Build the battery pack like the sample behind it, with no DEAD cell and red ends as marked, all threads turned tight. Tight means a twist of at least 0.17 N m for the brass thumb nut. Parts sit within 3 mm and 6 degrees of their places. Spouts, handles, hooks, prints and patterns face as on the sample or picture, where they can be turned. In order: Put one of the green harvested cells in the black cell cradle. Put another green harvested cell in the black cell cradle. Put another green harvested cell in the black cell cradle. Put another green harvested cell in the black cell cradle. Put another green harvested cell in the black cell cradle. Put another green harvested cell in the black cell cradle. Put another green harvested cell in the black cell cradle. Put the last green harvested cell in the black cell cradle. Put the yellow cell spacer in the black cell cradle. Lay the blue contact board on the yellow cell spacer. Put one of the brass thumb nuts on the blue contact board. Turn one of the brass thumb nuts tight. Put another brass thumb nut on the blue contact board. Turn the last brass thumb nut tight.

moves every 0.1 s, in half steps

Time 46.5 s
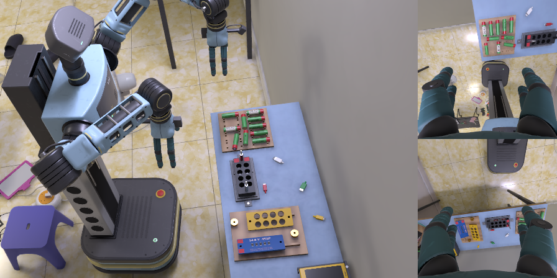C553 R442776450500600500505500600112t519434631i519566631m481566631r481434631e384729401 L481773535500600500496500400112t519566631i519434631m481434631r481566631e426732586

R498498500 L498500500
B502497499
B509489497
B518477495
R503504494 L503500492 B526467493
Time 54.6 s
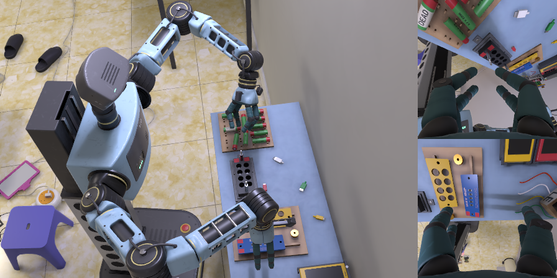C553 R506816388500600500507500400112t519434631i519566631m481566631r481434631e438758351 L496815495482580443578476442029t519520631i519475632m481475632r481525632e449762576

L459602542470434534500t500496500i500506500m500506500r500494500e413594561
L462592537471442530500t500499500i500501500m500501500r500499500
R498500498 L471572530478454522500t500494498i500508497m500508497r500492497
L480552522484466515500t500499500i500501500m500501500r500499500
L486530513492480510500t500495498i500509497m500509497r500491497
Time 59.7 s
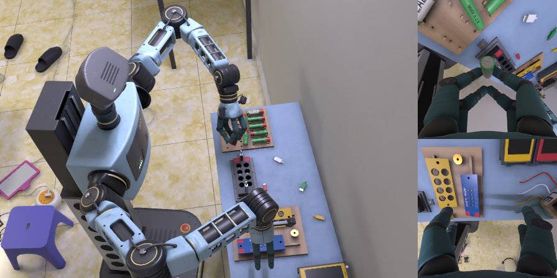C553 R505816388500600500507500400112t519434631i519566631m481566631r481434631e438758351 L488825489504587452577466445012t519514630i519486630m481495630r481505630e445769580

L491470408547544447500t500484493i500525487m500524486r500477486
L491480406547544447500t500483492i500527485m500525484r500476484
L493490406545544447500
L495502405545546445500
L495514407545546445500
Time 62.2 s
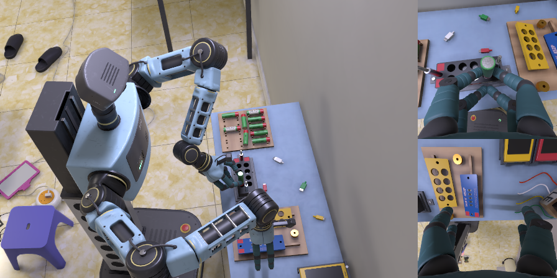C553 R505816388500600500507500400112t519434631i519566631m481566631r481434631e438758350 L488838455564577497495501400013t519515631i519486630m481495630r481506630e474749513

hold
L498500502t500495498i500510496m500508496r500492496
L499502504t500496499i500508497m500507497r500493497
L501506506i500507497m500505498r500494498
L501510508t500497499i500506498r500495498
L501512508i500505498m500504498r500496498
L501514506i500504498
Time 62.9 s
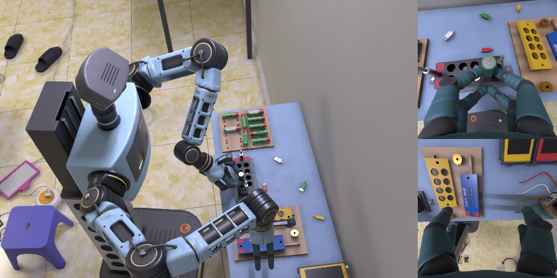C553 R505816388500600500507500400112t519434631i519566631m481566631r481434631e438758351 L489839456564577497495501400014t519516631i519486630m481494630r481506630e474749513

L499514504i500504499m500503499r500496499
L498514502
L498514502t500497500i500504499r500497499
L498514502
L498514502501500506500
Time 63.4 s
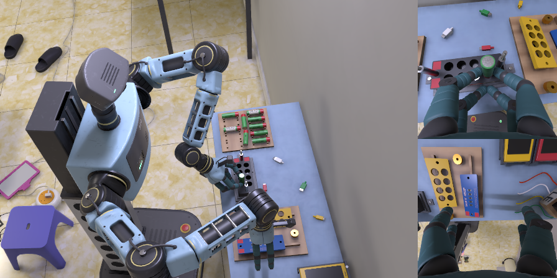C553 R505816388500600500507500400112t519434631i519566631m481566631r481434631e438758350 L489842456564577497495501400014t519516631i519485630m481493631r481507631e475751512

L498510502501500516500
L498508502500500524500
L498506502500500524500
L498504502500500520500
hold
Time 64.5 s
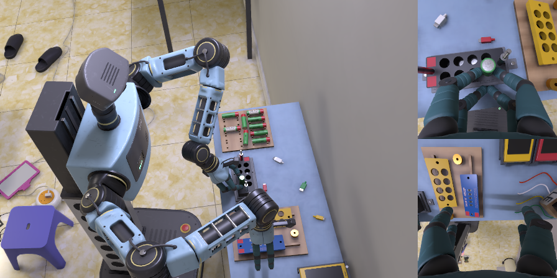C553 R505816388500600500507500400112t519434631i519566631m481566631r481434631e438758350 L489844456552585498495500400015t519516631i519485631m481493631r481507631e476752517

Lt500502500i500498500m500498500r500502500
Lt500504500i500496500m500496500r500504500
Li500497500
Lt500502500i500499500m500495500r500505500
Lt500498500i500502500m500494500r500507500
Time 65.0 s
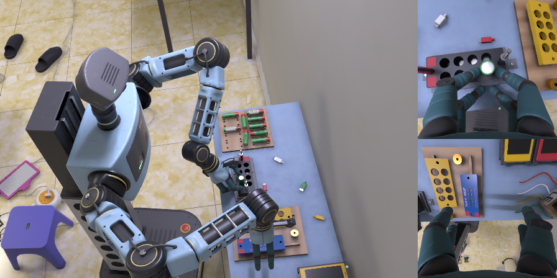C553 R505816388500600500507500400112t519434631i519566631m481566631r481434631e438758350 L489844456552585498495500400022t519520631i519482631m481489631r481511631e476752517

Lm500494500
hold
hold
hold
L498494502
L498486502500498500500
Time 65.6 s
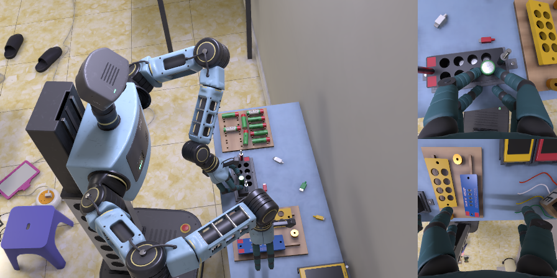C553 R505816388500600500507500400112t519434631i519566631m481566631r481434631e438758350 L489844456552585498495500400017t519517631i519484631m481483631r481516631e476752517

L498470500498492500500
L500454500494482501500e492478510
L500436498491466504500e487470508
L502420498487452504500
L506410501483436505500
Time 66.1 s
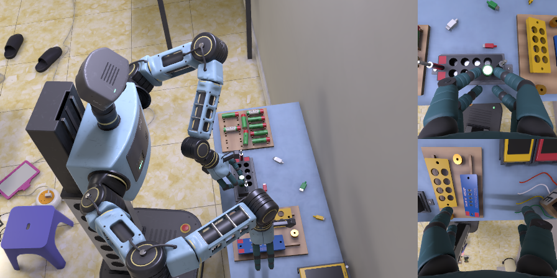C553 R505816388500600500507500400112t519434631i519566631m481566631r481434631e438758350 L489837456551586501506497400017t519517631i519484631m481483631r481516631e474748519

L509406506481426506500
L515406514479420506500
L518408521477418506500
L524412532477418506500
L528416542477418508500
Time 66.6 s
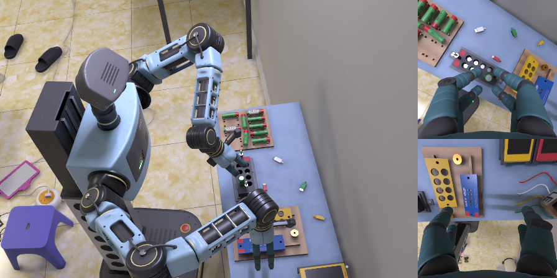C553 R505816388500600500507500400112t519434631i519566631m481566631r481434631e438758350 L491819458544589513553485417017t519517631i519484631m481483631r481516631e471743523

L534424553477418508500
L537434560479416508500
L541446570479416506500e485492552
L544456575479416506500e486496555
L548470583479418506500e486502559
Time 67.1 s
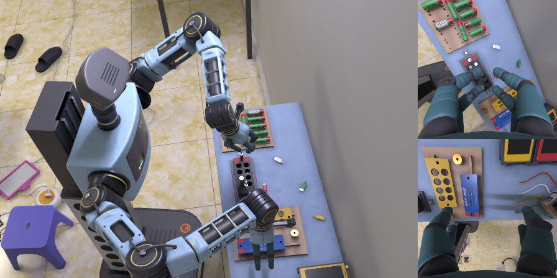C553 R505816388500600500507500400112t519434631i519566631m481566631r481434631e438758350 L499805470528594520592479466017t519517631i519484631m481483631r481516631e469741533

L548480587479418506500
L549496591477418506500
L549508591477416506500
L547522591477416508500
L545532589479416508500
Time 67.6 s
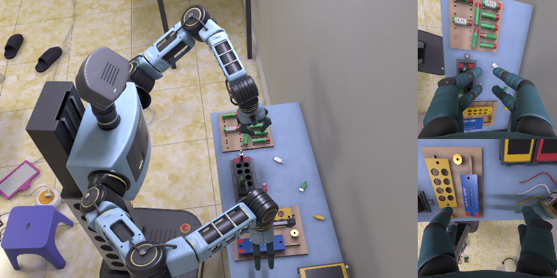C553 R505816388500600500507500400112t519434631i519566631m481566631r481434631e438758350 L509804487513598516596483523017t519517631i519484631m481483631r481516631e466745546

L542544586479418508500
L539554582479418506500
L534564577479418506500
L531572572481416506500e493538540
L528578564485416507500
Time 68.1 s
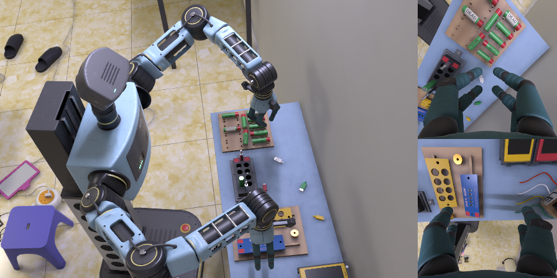C553 R505816388500600500507500400112t519434631i519566631m481566631r481434631e438758350 L516814501503600507573494568017t519517631i519484631m481483631r481516631e465752556

L523584557491416508500
L519590547495416507500
L513592540499416508500
L510588533501422508500
L507578527501430508500
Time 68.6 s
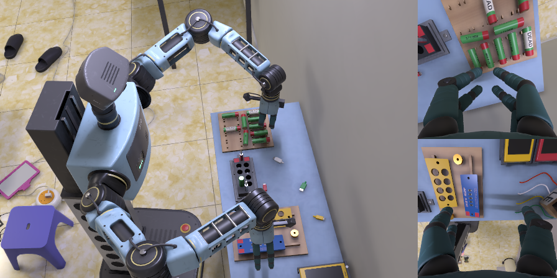C553 R505816388500600500507500400112t519434631i519566631m481566631r481434631e438758350 L520832511494600500520501598017t519517631i519484631m481483631r481516631e466759559

L503562518503444506500
L500544512503460504500
L497526507
L496512503500488502500
hold
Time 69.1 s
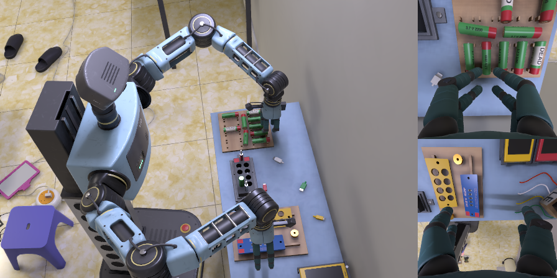C553 R505816388500600500507500400112t519434631i519566631m481566631r481434631e438758350 L521841514491600500493500600017t519517631i519484631m481483631r481516631e467763558

L498500500
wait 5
L498498498
hold
hold
L497512496500502498500
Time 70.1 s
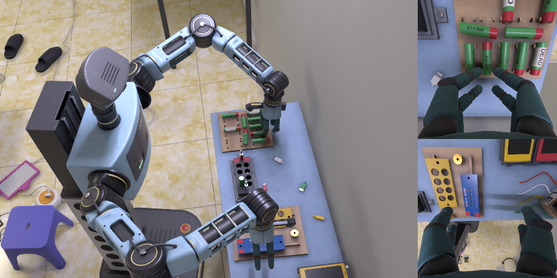C553 R505816388500600500507500400112t519434631i519566631m481566631r481434631e438758350 L521841513491600500492500600017t519517631i519484631m481483631r481516631e467763558

L497524496
L497536496
L497540496500502500500
L498536498
L498526498e506522497
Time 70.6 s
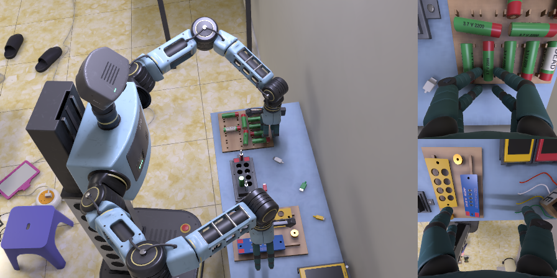C553 R505816388500600500507500400112t519434631i519566631m481566631r481434631e438758350 L521848513491600500494500600017t519517631i519484630m481483631r481516631e469765557

L498514500
Li500498501
Lt500499499m500499501
hold
Li500496501
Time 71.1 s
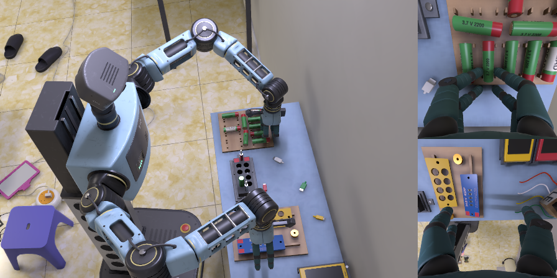C553 R505816388500600500507500400112t519434631i519566631m481566631r481434631e438758351 L521849513491600499494500600015t519517631i519486630m481484631r481516631e469767557

Lt500498500i500496502
Lt500499500i500495502
Lt500501500m500505500r500496500
Li500497501
hold
Li500497501m500506500r500496501
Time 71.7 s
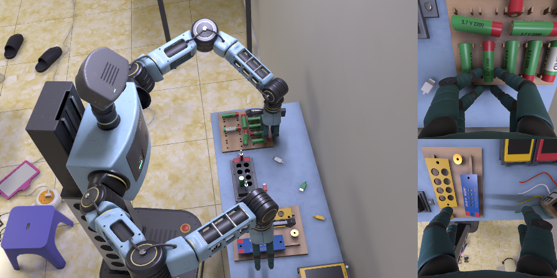C553 R505816388500600500507500400112t519434631i519566631m481566631r481434631e438758351 L521849513491600499494500600015t519517631i519486630m481487631r481513631e469767557

Lm500506499r500496500
Lr500496500
Lm500506499r500495500
Lm500505500r500495500
Lm500505500r500495500
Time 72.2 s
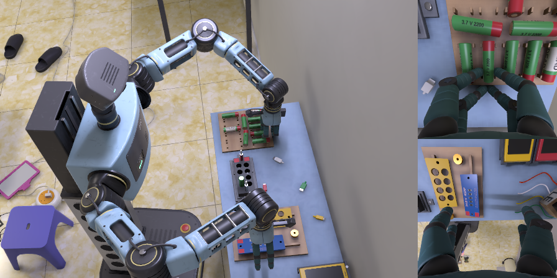C553 R505816388500600500507500400112t519434631i519566631m481566631r481434631e438758351 L521849513491600499494500600015t519517631i519486630m481493631r481507631e469767557

Lt500497499i500504499m500504498r500495497
Lt500490496i500514494m500515491r500485491
Lt500483493i500524488m500524484r500476484
Lt500482492i500525487m500525483r500475484
L498496500t500483493
L498490498m500524485
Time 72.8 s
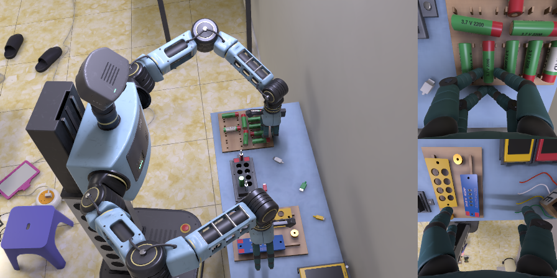C553 R505816388500600500507500400112t519434631i519566631m481566631r481434631e438758350 L521849513491600499494500600012t519516630i519487629m481495630r481505630e469767557

L497478496497504496500
L494468491491508496500
L491458481482518491500
L486456470473526487500
L484458456464538482500
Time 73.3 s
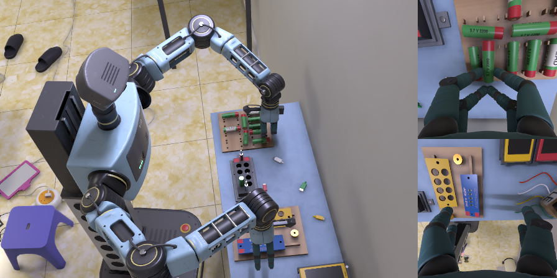C553 R505816388500600500507500400112t519434631i519566631m481566631r481434631e438758350 L520843509496599491503510599012t519516630i519487629m481495630r481505630e466766561

L482462446455546478500
L479466441449552475500
L477466439446554473500
L476466437444556474500
L476468437444556474500
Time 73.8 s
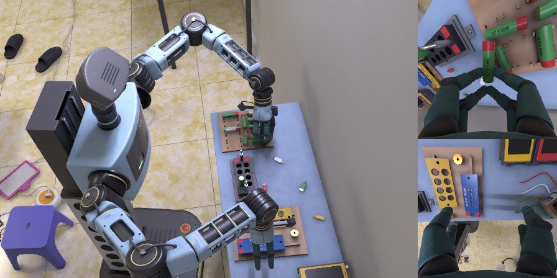C553 R505816388500600500507500400112t519434631i519566631m481566631r481434631e438758350 L516836497502591459540537584012t519516630i519487629m481495630r481505630e459769569

L476470437444556472500
L477470439444556472500
L477470439444556472500
L477472439444556472500
L477474439444556474500
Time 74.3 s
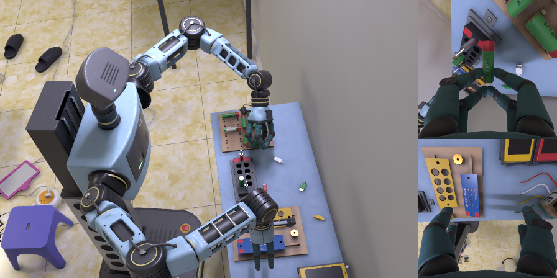C553 R505816388500600500507500400112t519434631i519566631m481566631r481434631e438758350 L512830484495570429574550545012t519516630i519487629m481495630r481505630e457777572

L477474439442554474500
L477474439442556474500
L475476440442556472500
L477478439444556472500
L477482439444554472500
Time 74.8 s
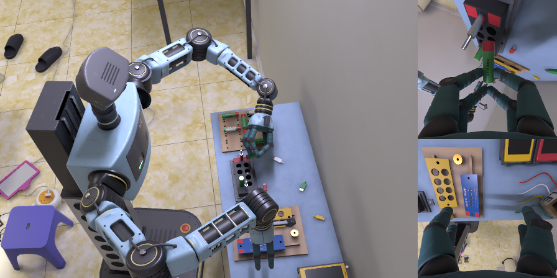C553 R505816388500600500507500400112t519434631i519566631m481566631r481434631e438758350 L507825472475543413590544495012t519516630i519487629m481495630r481505630e461786568

L477484439444554472500
L477490439442554472500
L477496441444554472500
L478504445444554474500
L481514453451548476500
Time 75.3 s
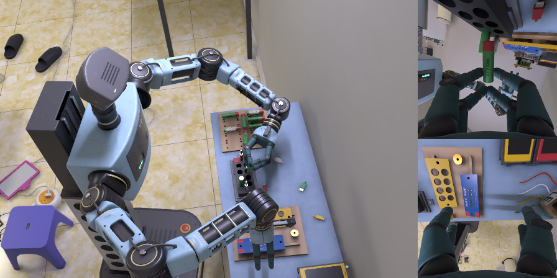C553 R505816388500600500507500400112t519434631i519566631m481566631r481434631e438758350 L503823462451520415587520455012t519516630i519487629m481495630r481505630e469797553

L485520462458540481500
L489520474471530485500
L491518485480520489500
L493512493
hold
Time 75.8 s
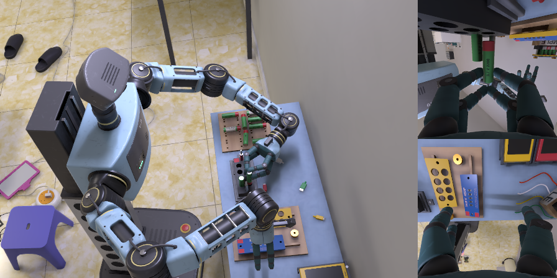C553 R505816388500600500507500400112t519434631i519566631m481566631r481434631e438758350 L501827457436509424576500435012t519516630i519487629m481495630r481505630e473803538

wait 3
L498498500
hold
hold
L498500502t500487495i500520490m500519488r500480488
L499502504500500498500t500490497i500517493m500516491r500484491
L499506504t500492497i500514494m500513493r500486493
L499510504t500493498i500512495m500512494r500488494
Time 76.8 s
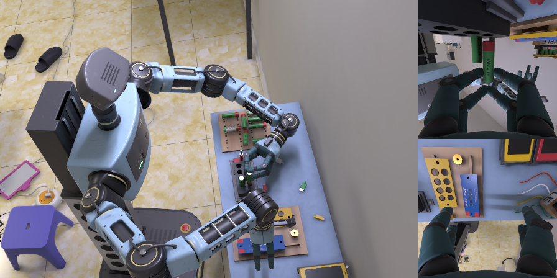C553 R505816388500600500507500400112t519434631i519566631m481566631r481434631e438758350 L501828457435509424576499435013t519516630i519487630m481495630r481505630e473803538

L499512504t500493498i500511496m500510495r500490495
L499514504t500494498i500510496
L496514503i500509497m500509496r500491496
L496514501r500492496
L496514501t500495499i500509497m500508496
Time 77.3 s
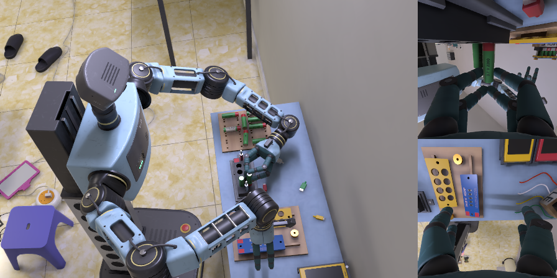C553 R505816388500600500507500400112t519434631i519566631m481566631r481434631e438758350 L501830457435509424576499435013t519516630i519487630m481494630r481506630e473804537

L498514500i500509497
L498514500502500498500
L498512500503500495500
L496512501507500493500i500508497
L496510501509500492500r500493497e504486501
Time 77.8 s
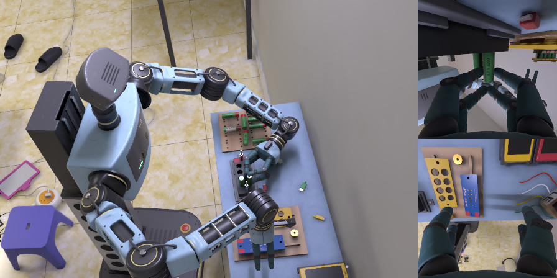C553 R505816388500600500507500400112t519434631i519566631m481566631r481434631e438758350 L501833457436511424576499435014t519517631i519487630m481494630r481506630e473805536

L496508501509500492500m500508497
hold
hold
hold
L498498500
